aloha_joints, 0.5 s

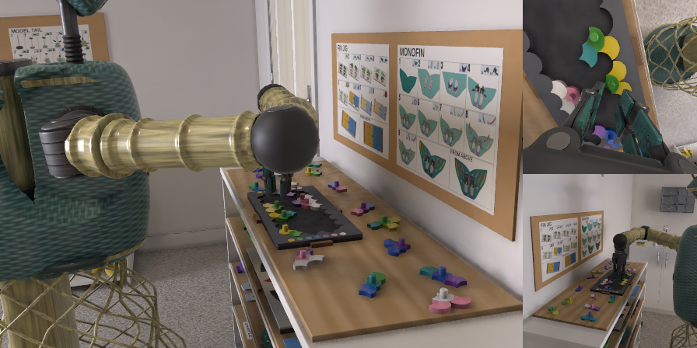R joints 96 42 90 130 -84 -90 30, 536 -65 76, 0 0 -100, -85 53 0, 30. Torso joints 532. Base. Camera 329 -1420 479, 12 96 -26, 99 -13 -5
[1.677, 0.733, 1.567, 2.260, -1.467, -1.570, 0.517, 0.27, 0.532, 0.000, 0.000, 0.000]

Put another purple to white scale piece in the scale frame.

[1.693, 0.475, 1.579, 2.120, -1.444, -1.574, 0.645, 0.27, 0.532, 0.000, 0.000, 0.000]
